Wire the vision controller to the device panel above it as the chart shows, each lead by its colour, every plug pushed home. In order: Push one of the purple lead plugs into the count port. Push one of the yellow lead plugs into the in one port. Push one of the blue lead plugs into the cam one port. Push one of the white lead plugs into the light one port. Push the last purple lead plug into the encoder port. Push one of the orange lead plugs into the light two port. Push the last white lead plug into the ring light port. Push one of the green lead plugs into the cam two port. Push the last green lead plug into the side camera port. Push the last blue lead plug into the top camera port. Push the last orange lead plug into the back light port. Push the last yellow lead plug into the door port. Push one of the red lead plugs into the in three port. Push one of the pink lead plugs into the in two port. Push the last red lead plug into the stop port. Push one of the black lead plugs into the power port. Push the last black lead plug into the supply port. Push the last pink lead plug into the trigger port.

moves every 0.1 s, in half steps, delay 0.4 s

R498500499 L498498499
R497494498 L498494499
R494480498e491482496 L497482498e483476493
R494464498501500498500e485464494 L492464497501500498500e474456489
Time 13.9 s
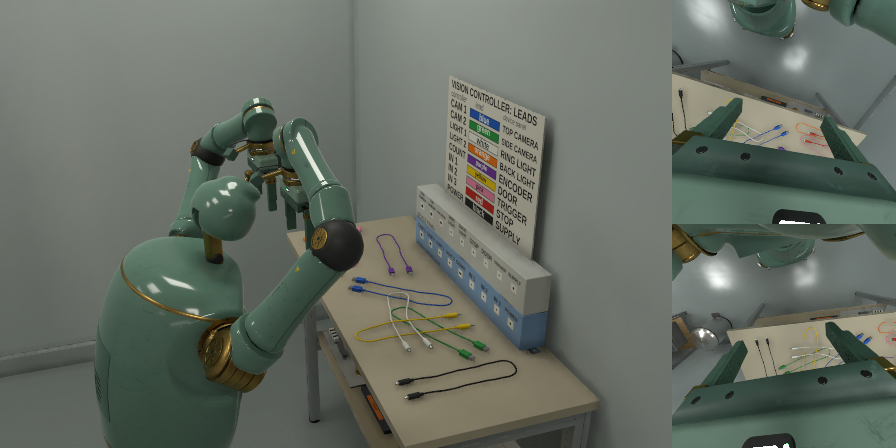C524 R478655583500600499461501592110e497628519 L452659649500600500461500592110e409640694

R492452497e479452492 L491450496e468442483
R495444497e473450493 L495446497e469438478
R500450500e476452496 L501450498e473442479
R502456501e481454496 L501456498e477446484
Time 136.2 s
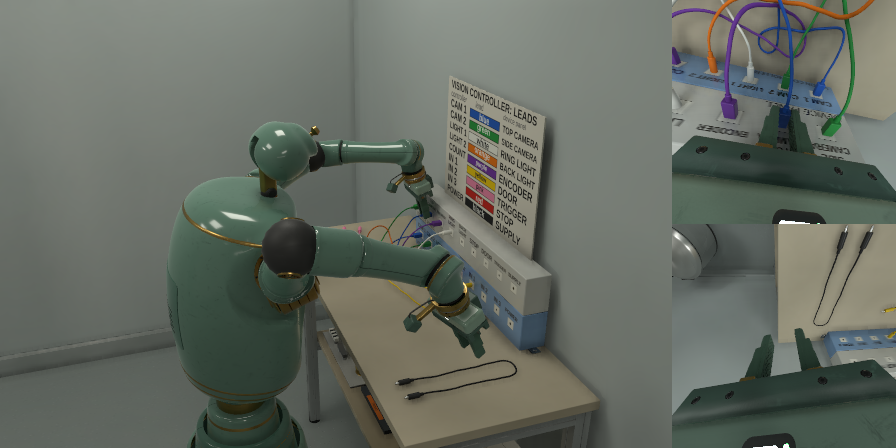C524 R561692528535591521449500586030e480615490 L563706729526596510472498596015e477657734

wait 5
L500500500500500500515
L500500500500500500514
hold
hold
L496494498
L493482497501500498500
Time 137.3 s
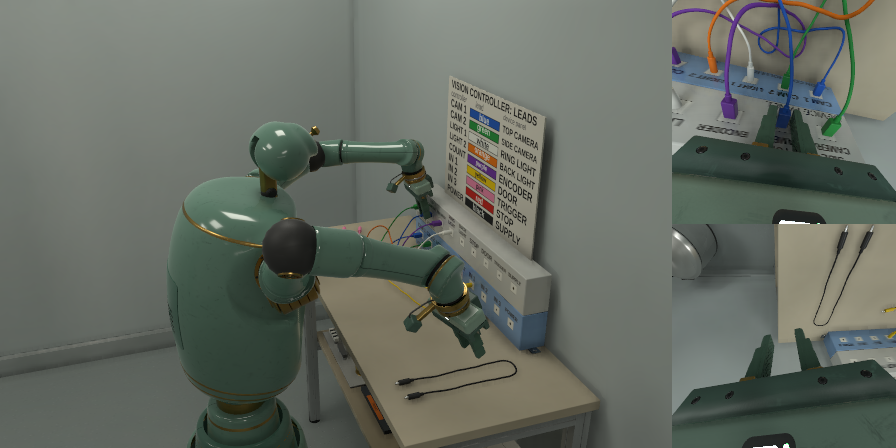C524 R561692528535591521449500586030e480615490 L563706729526596510472498596020e477657734

L482472496501496498500
L460468497500484500500
L435472498500470500500
L409490502500452500500
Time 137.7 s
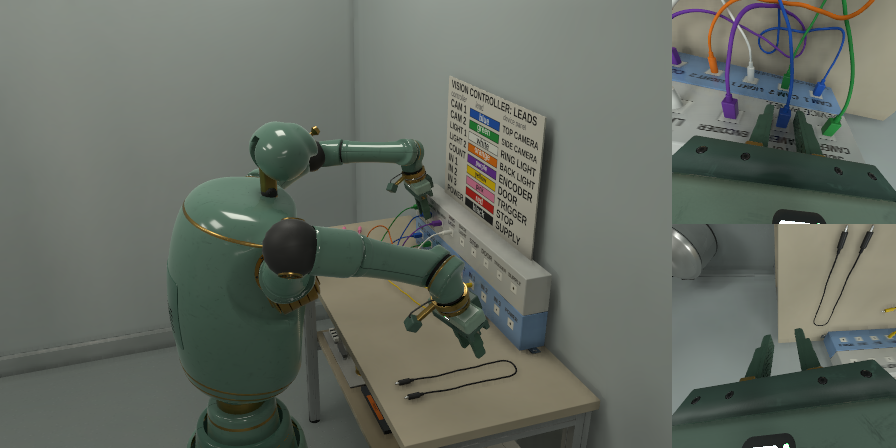C524 R561692528535591521449500586030e480615490 L562706729526596510472498596029e477657734

L390510504497436501500
L383518505497430501500
L386522508499428502500
L390526517499428502500
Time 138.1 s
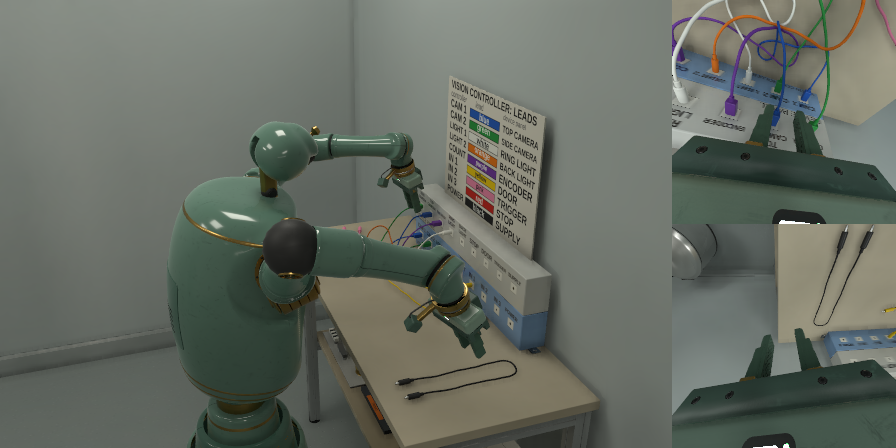C524 R561692528535591521449500586030e480615490 L552700728526596515457498590029e470653737

L400534535499428502500
L418546561497426501500
L433554581497428501500
L441560594499430502500
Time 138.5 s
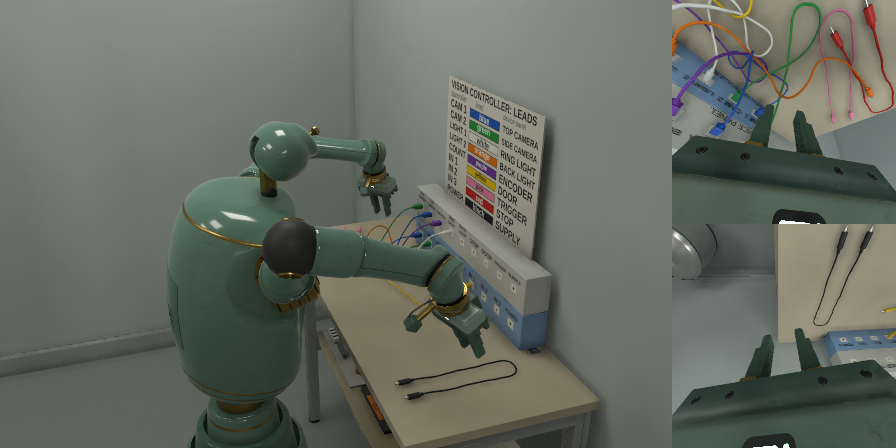C524 R561692528535591521449500586030e480615490 L527704730516595525417499556029e453653743

L434560593500436500500
L418558585500448500500
L411556573500462500500
L421558551501476498500
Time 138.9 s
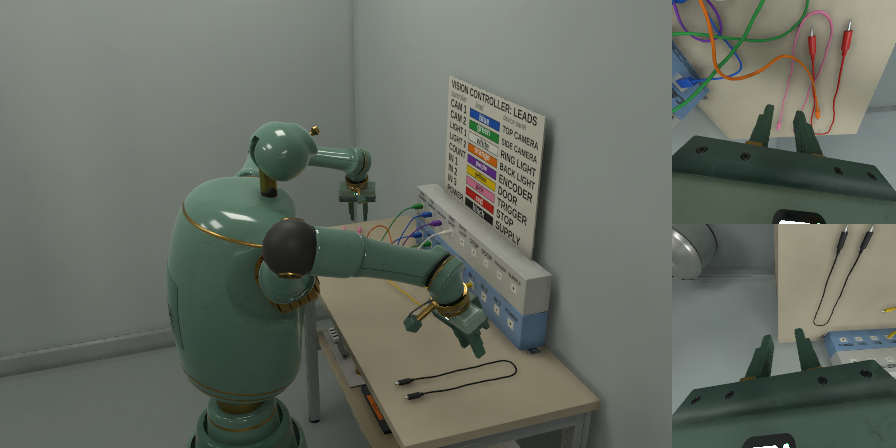C524 R561692528535591521449500586030e480615490 L510714744501596528400500506029e440657745

L442556530503486499500
L469544514502494501500
L490528507
L499512502500500500500
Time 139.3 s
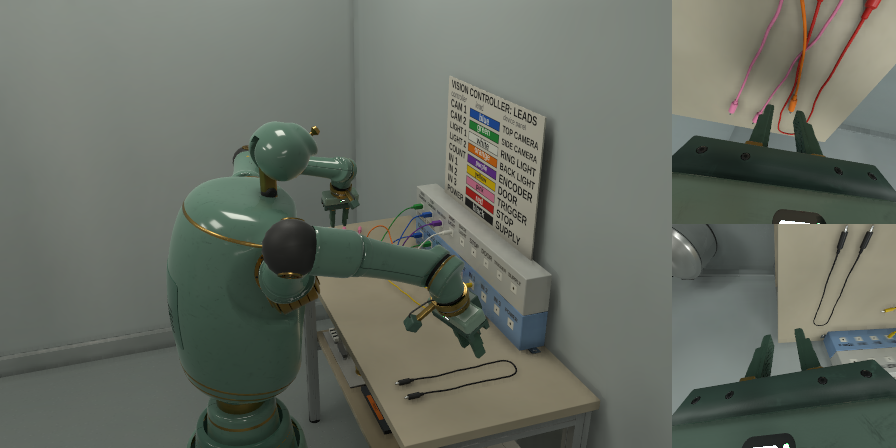C524 R561692528535591521449500586030e480615490 L493727761492596526405500470029e428663744

hold
hold
hold
hold
